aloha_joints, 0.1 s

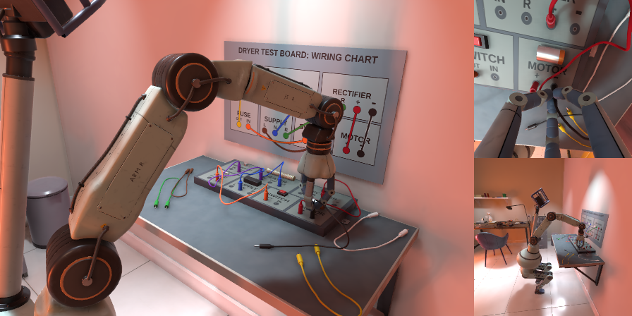R joints 21 17 81 5 69 87, 514 -176 66, 0 0 -100, -32 -95 0, 2, tips 0 -8 145, 8 3 144, -9 4 145. Torso joints 19. Base. Camera -222 -545 505, 71 61 -36, 66 -76 1
[0.365, 0.292, 1.416, 0.088, 1.204, 1.515, 0.01, 0.000, -0.008, 0.145, 0.008, 0.003, 0.144, -0.009, 0.004, 0.145, 0.019, 0.000, 0.000, 0.000]

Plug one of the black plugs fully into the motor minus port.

[0.367, 0.291, 1.412, 0.092, 1.216, 1.512, 0.14, 0.000, -0.019, 0.147, 0.016, 0.010, 0.147, -0.016, 0.010, 0.147, 0.019, 0.000, 0.000, 0.000]
